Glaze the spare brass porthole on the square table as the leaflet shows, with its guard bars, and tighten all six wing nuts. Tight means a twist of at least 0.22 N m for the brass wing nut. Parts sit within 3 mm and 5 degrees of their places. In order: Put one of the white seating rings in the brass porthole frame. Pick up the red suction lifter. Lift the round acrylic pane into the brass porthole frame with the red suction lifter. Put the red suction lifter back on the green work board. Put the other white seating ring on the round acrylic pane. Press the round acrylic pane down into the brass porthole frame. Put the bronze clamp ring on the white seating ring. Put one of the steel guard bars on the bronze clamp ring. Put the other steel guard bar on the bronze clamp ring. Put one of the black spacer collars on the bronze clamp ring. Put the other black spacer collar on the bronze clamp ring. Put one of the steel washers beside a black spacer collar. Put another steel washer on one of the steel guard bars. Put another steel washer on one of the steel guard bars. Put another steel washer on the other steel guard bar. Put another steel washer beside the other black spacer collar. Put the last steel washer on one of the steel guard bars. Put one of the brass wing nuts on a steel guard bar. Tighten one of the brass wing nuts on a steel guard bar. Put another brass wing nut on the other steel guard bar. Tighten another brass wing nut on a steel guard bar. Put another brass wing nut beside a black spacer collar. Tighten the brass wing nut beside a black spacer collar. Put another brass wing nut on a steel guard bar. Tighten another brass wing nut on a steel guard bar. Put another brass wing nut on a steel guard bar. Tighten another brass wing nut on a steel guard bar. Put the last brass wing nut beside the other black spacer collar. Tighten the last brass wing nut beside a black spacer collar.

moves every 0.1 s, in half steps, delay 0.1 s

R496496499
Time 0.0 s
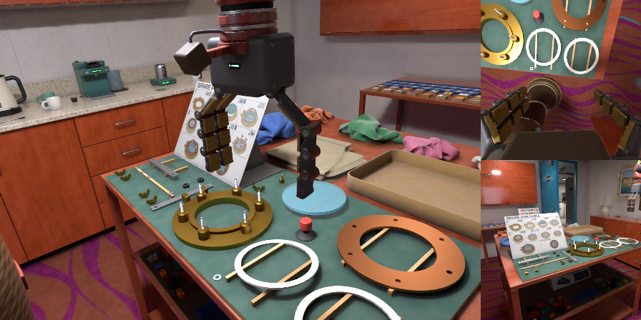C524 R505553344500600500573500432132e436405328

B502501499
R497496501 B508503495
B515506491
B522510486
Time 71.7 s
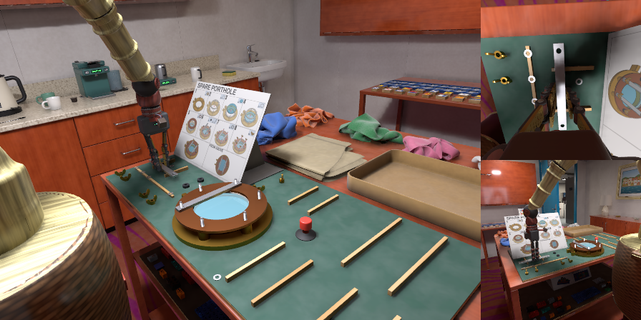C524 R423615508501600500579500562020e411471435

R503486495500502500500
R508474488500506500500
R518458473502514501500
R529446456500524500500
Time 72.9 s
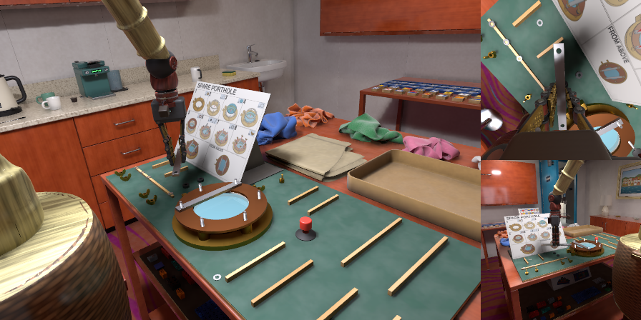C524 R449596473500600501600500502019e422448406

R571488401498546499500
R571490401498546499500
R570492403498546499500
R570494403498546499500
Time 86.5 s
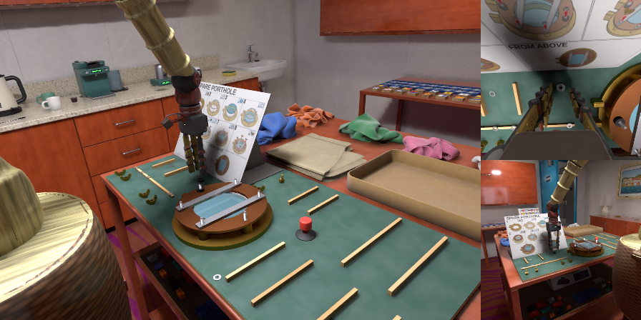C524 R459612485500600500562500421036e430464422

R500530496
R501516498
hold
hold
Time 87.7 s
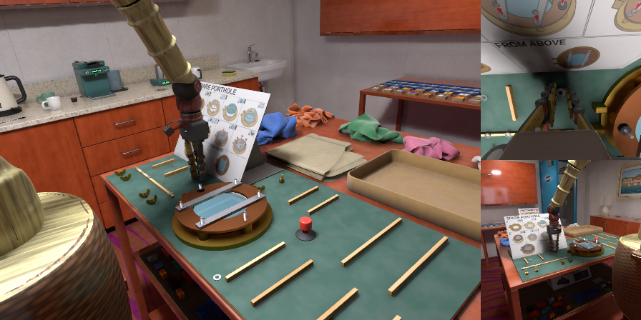C524 R461612482501600500562500422019e430463420

R531434435
R539438419
R546446407
R547458398
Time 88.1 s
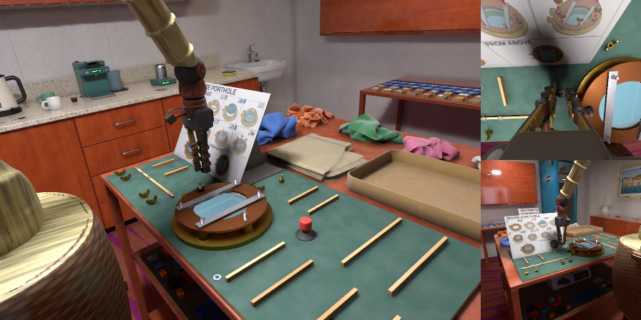C524 R467601469501600501562501422019e431454410

R549468395
R552476394
R553482392
R554488391
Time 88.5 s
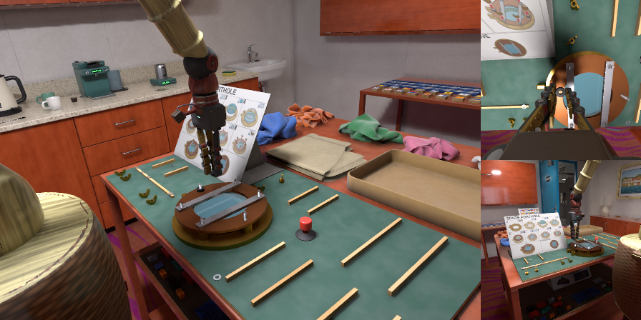C524 R478595447500600501562501421019e433446396

R552492390
R551496391
R551504396
R547510405
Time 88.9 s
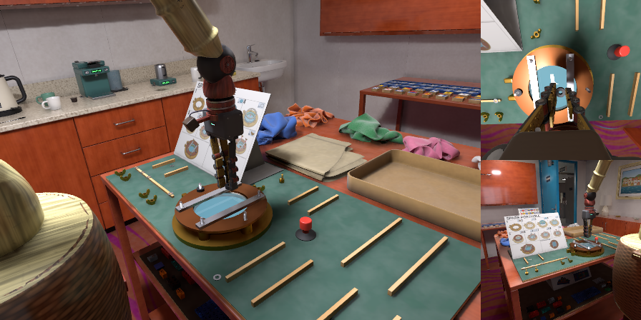C524 R490594421500600501562501422019e438443381

R537516424
R526518446
R514514469
R505510487
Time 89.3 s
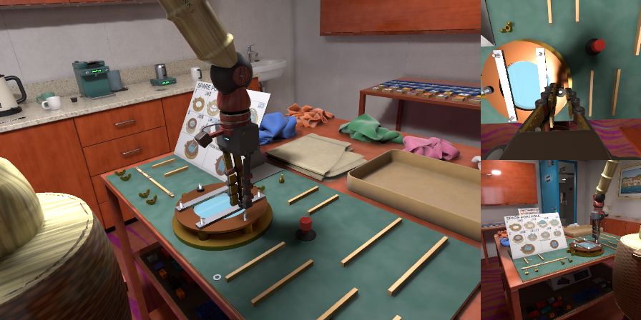C524 R496598409500600501562500421019e442444378

hold
R498502499
hold
hold
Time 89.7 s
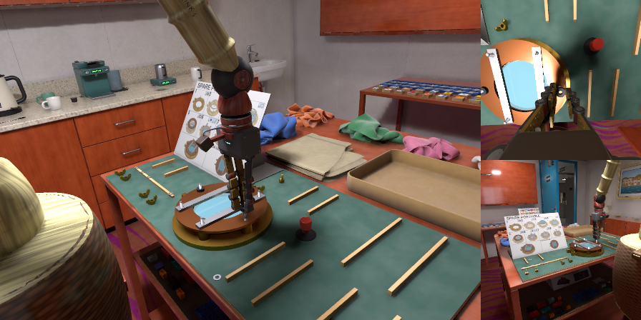C524 R497599409501600500562500421019e443445378

hold
R500498500
R500502500499500502500
R500504500
R500506500
R498508499
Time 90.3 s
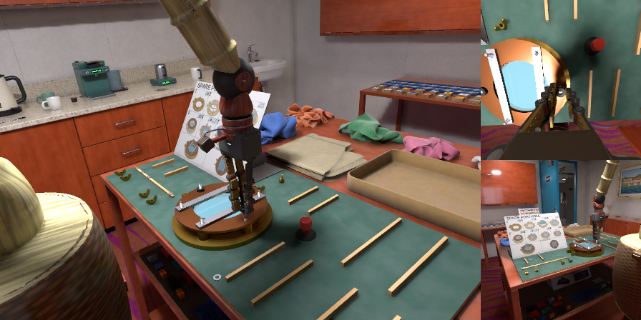C524 R497600409500600499562500421019e444446379

R499512497
R499516497
R499518497
R499516497
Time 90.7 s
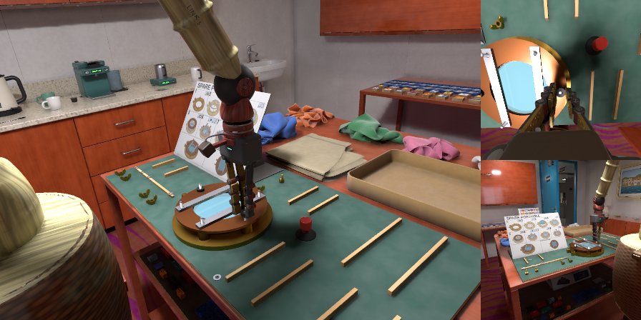C524 R497604409500600499562500421019e446448380

R499512497
hold
hold
hold
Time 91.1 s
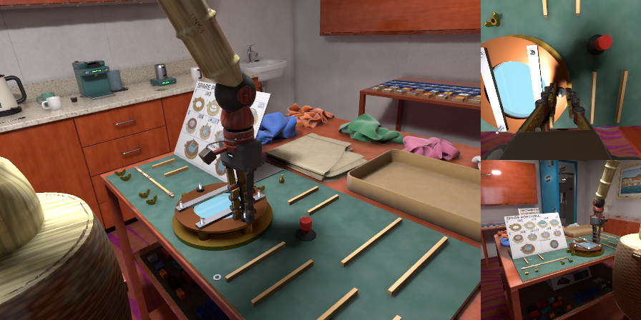C524 R497606409500600499562500421019e447449381

R498498499500500500513
hold
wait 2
R499496497
hold
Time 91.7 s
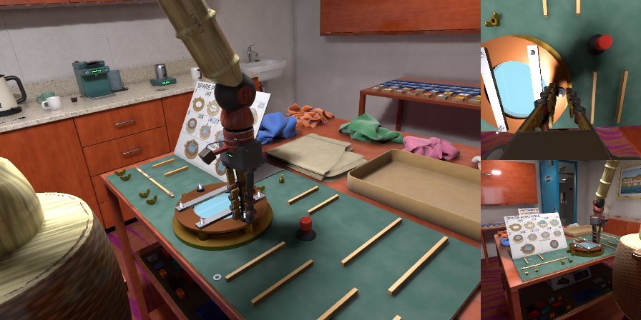C524 R497606409500600499562500422028e447449381

hold
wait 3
R498488499
R497478501500502500500
R489468508500508500500
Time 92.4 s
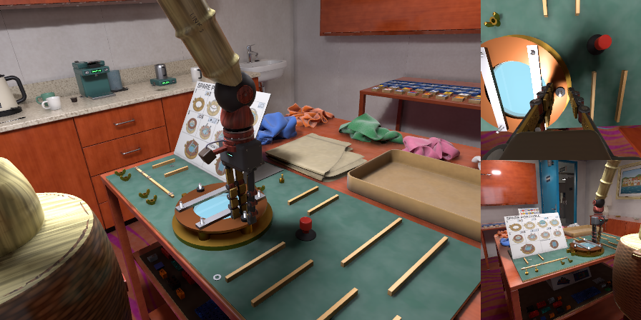C524 R497605409500600499562500421032e446448380

R475464519502518501493
R458462537502532501500
R441464553500544500500
R425474567500556500500
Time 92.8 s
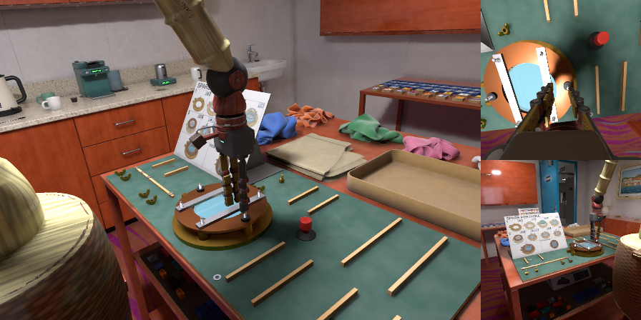C524 R490598415500600500547500411032e438443381

R413486577502564501500
R408494583502568501500
R408500583501570503500
R409506581503570504500
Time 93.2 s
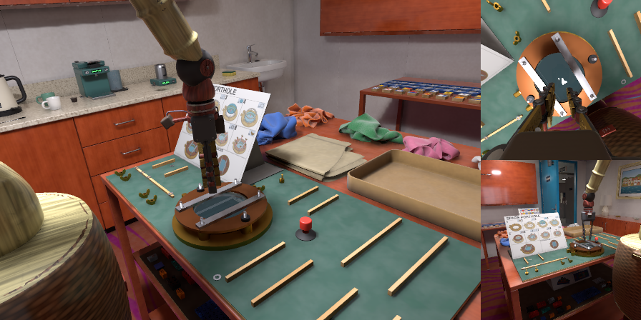C524 R472595433501600499500499400025e429441388

R409510581504570502500
R411516582504570502500
R412522579504568502500
R423528566503560504500
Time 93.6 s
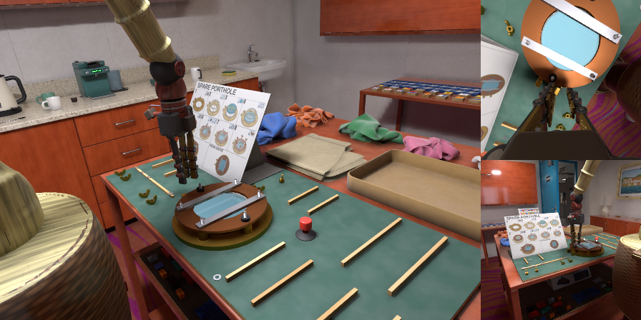C524 R453598451501600499450500413025e422445399

R438528556504552502500
R456524538504538502500
R473516522504524502500
R488508510504512502500
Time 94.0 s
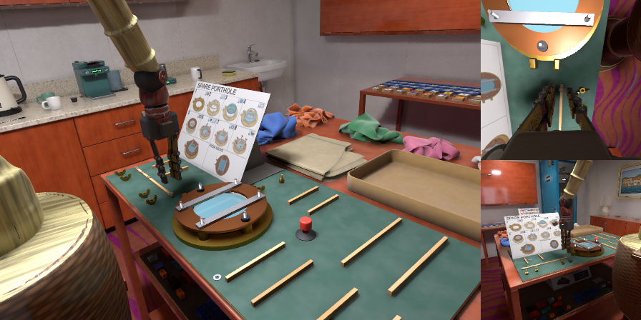C524 R441604462501600499424500435025e419449406

hold
R499496497
R499496497
R499500497
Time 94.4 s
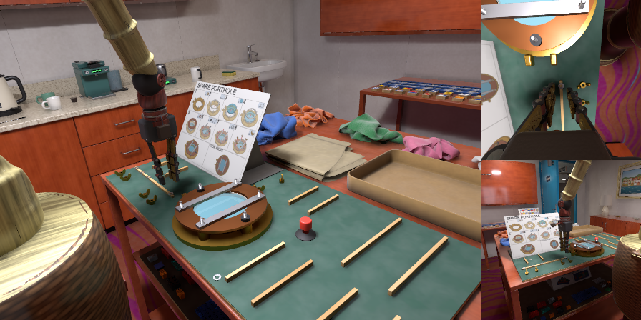C524 R440605463500600500422500438025e419449407

R499510497
R499522497
R499538497
R499546497500500500487
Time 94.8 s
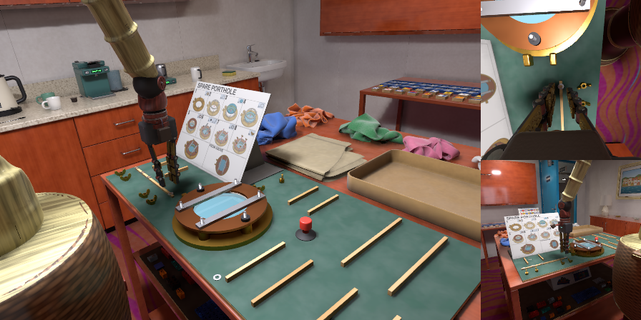C524 R440609463500600500422500438025e420452410

R499536497
R499518497
R500506496
hold
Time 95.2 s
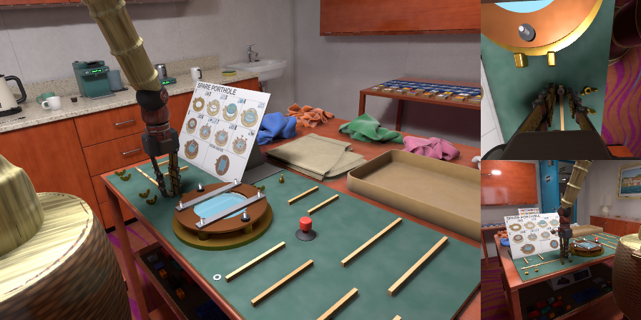C524 R440616463500600500422500438021e421456413

hold
hold
hold
hold
R502484496
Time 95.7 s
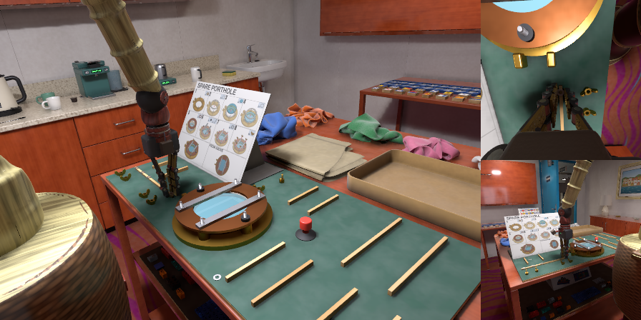C524 R440616462500600500422500438014e421456413

R505472494
R516452490
R530438482
R549430471
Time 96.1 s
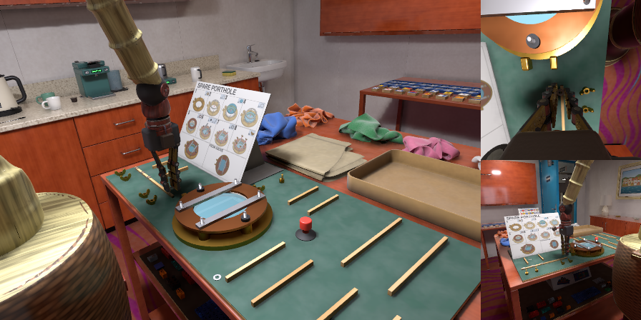C524 R443608461500600501422501438014e421450407

R566436459
R578452457
R579474455
R565494461
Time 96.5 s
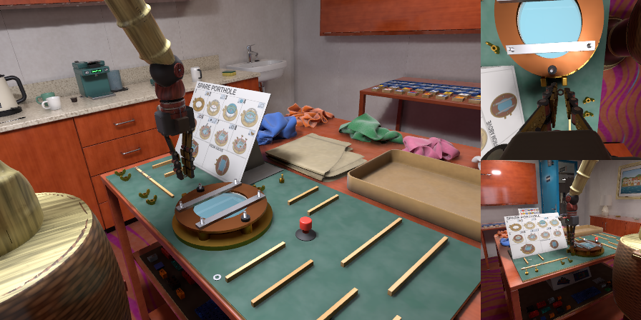C524 R459598452499600501422500438014e426445397

R546504472
R523508485
R510508494
R502504496
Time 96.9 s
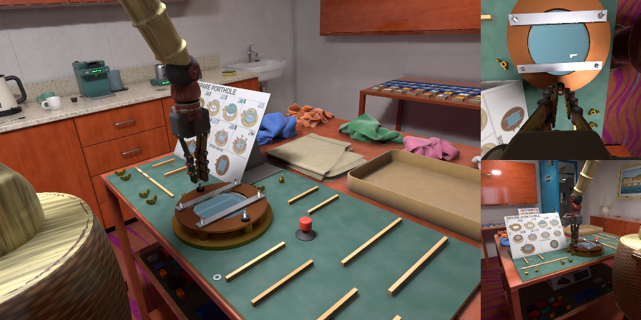C524 R465600449500600501422500438014e430446397

R500502496
hold
hold
hold
R499498497
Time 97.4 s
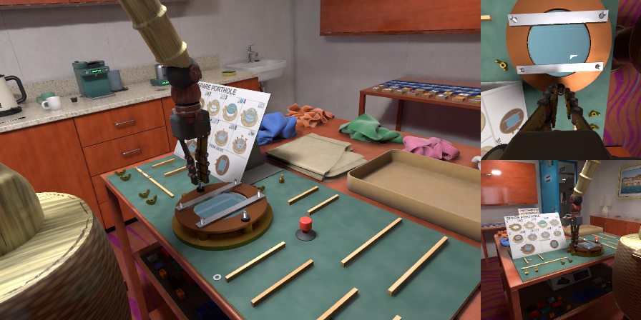C524 R465600448500600500422500438014e430446397

R499500497
R499504497
R499506497
R499508497
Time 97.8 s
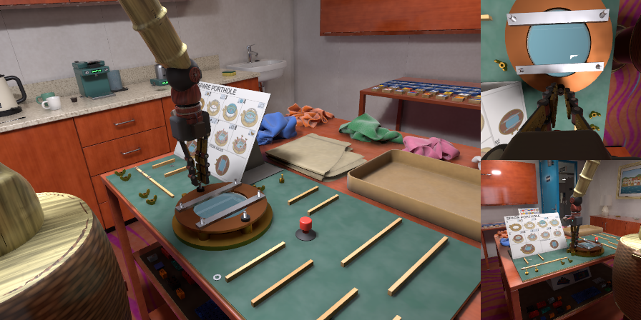C524 R465602448500600500422500438014e430447398

R499510497
R499510497
R499508497
Re501516503
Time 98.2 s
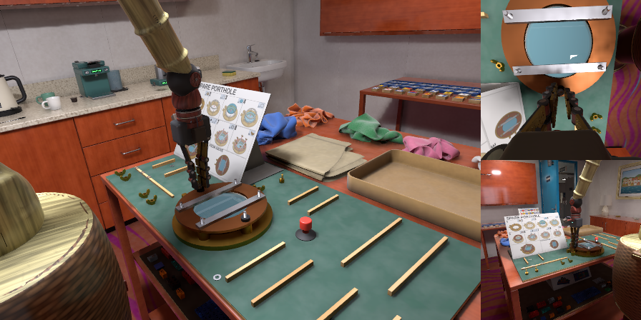C524 R465604448500600500422500438014e431448399

R501498498
R501496498500500500500
hold
R499498497500500500510
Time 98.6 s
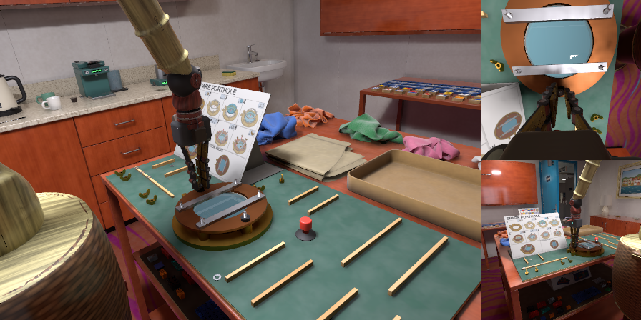C524 R465605448500600500422500438014e431449399

hold
hold
R499496497
hold
hold
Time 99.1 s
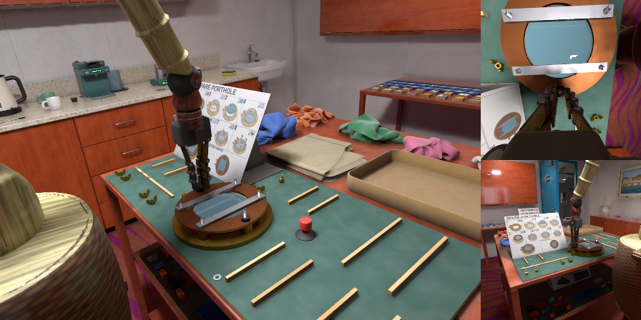C524 R465605448500600500422500438021e431449399

hold
hold
R499488497
R498480499
R491470504
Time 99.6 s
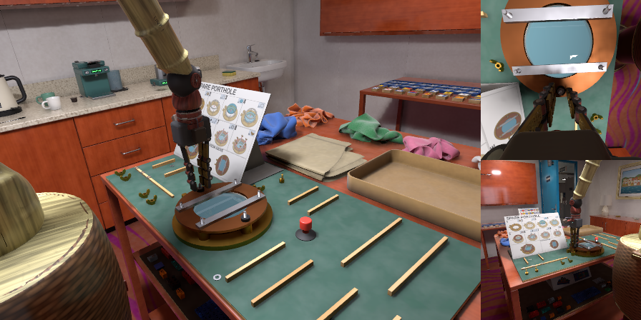C524 R465603448500600500422500438024e430448398

R482464513
R468460528
R451464542
R435474557
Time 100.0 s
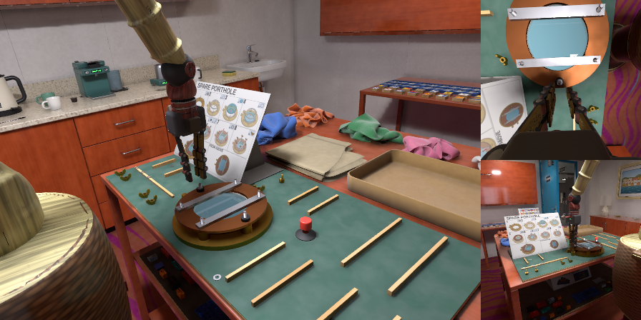C524 R460596453500600500422500438024e425444398

R423484566
R418492573
R415498573
R415506573
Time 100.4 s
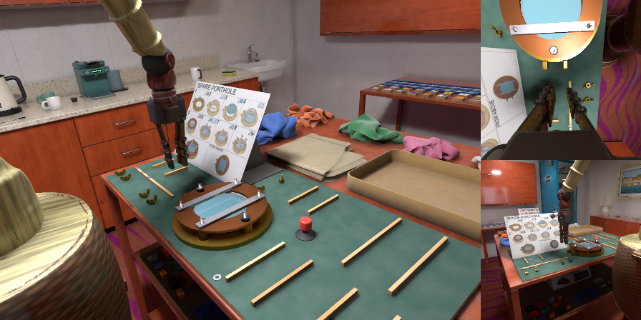C524 R443594468501600499422500438024e417446405

R416512572
R419520571
R422526568
R433530556
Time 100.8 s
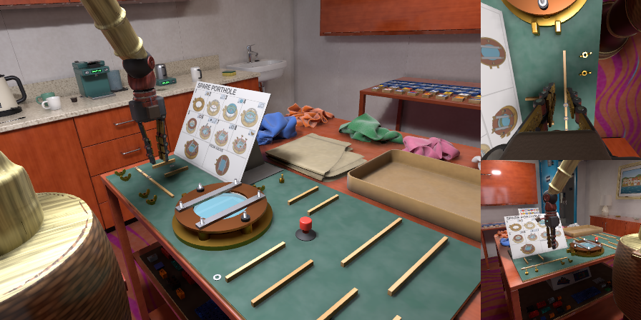C524 R426598485501600499422500438024e410452417

R446530544
R465526529
R480518517
R490508506
